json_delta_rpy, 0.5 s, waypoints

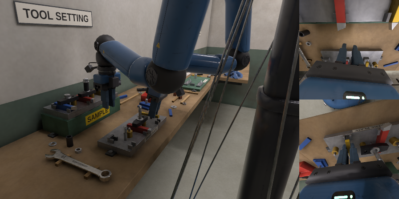R 290 -40 61, 21 0 -98, 0 100 0, 11. L 444 47 99, 0 0 -100, -19 -98 0, 20. Base. Camera -16 622 375, 41 -85 -33, -89 -45 3

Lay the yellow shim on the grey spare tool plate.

{"right": {"position": {"x": -2.3, "y": 0.2, "z": -1.9}, "rotation": {"roll": -0.5, "pitch": 0.1, "yaw": 0.0}, "grip": 0.07}, "left": {"position": {"x": -0.3, "y": 0.1, "z": 0.1}}, "base": {"forward": 0.0, "left": -0.1, "turn_left": 0.0}}
